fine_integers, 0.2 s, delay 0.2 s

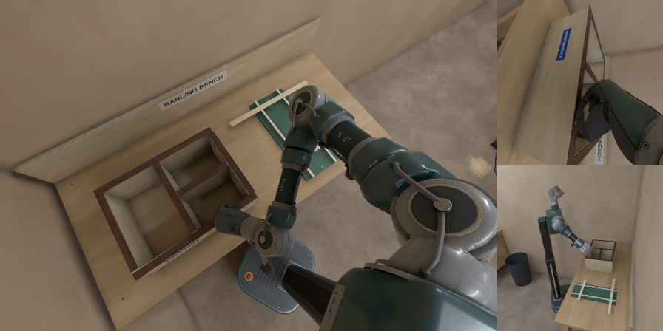R 346 -92 942, 34 -47 -81, 81 59 0, 0, tips 17 38 105, 20 49 106, 6 45 63, -10 43 56, -22 42 51. Base. Camera 275 -32 1645, 12 -30 -95, -88 -48 4
34555,-9214,94182,11576,22830,-3791,0,1731,3834,10547,1988,4909,10587,611,4501,6323,-995,4323,5644,-2197,4174,5137,0,0,0

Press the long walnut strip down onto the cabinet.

39041,-500,93512,10254,23156,-3573,0,1816,4482,10348,2053,4630,10503,610,4537,6326,-1004,4269,5668,-2162,4180,5133,3,-1,-4
